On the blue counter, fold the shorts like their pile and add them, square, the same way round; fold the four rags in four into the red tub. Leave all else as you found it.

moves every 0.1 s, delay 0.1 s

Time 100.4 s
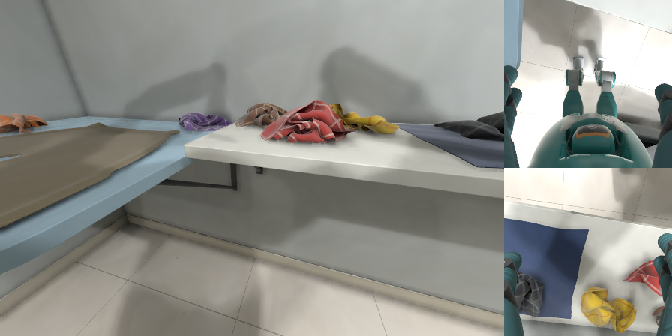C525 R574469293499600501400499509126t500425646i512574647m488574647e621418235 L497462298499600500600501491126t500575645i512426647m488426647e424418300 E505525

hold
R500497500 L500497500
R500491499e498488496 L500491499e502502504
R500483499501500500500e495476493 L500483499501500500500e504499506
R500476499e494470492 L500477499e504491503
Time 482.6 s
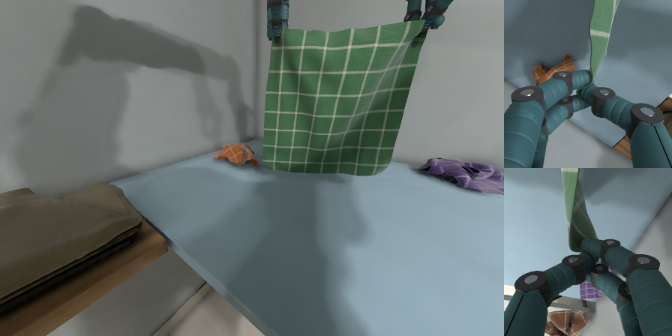C522 R571470337505596526511474596000t500501642i512502647m488491642e609428260 L512471347507597524483525405000t500499641i512496646m488498644e441433305 E510522

R500501500500503501500 L499500501501500501500
hold
hold
hold
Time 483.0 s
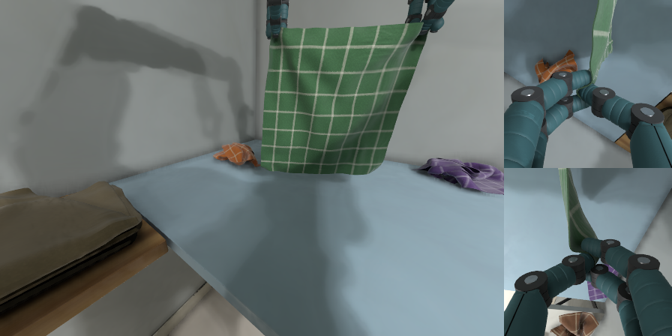C522 R572471337504597526518474595000t500501642i512502647m488491642e609429260 L511471348505596526482526405000t500499641i512496646m488498644e442432305 E510522

hold
hold
hold
hold
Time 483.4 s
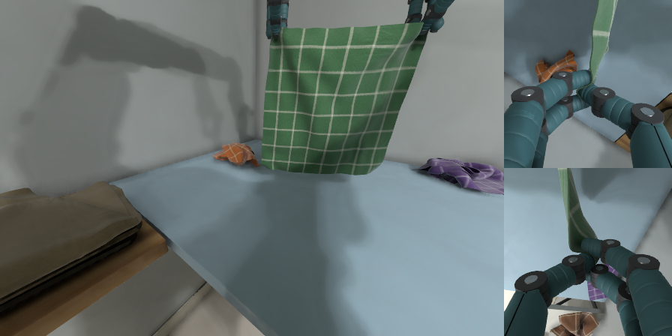C522 R572471337504597526517474595000t500501642i512502647m488491642e609429260 L511471348505596526482526405000t500499641i512496646m488498644e442432305 E510522

hold
hold
hold
hold
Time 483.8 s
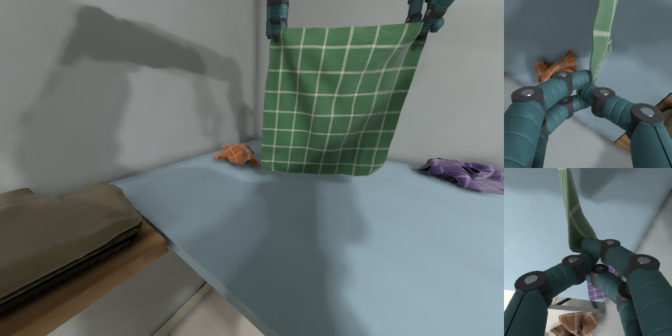C522 R572471337504597526517474595000t500501642i512502647m488491642e609429260 L511471348505596526482526405000t500499641i512496646m488498644e442432305 E510522

hold
hold
hold
hold
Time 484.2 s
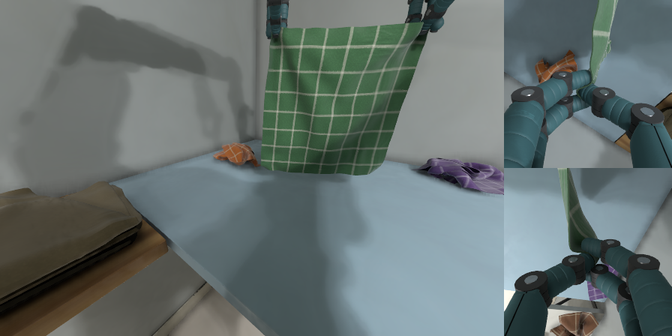C522 R572471337504597526517474595000t500501642i512502647m488491642e609429260 L511471348505596526482526405000t500499641i512496646m488498644e442432305 E510522

hold
hold
R503504503 L500504503
R505508506 L501509507
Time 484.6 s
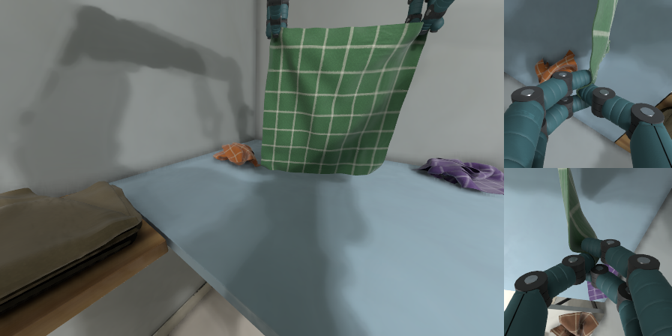C522 R572471337504597526517474595000t500501642i512502647m488491642e609429260 L511471348505596526482526405000t500499641i512496646m488498644e442432305 E510522

R507512510 L501514512499500500500
R509515512501501499500 L501517514
R506520510503501499500e501505503 L500520512502499500500
R503521506504500500500 L500522508504499499500e494505502
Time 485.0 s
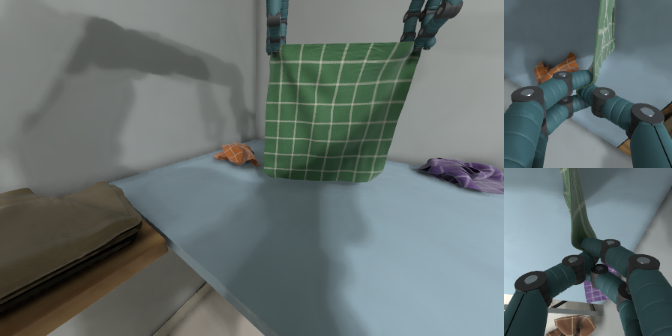C522 R575477341505596526518473595000t500501642i512502647m488491642e609431262 L512478353505597525482526405000t500499641i512496646m488498644e443435306 E510522

R501519500502500500500 L499520501e493505502
R500517493 L498517495
R499514486498501500500 L496515489498500501500
R498510481496501501500 L495511483496500501500
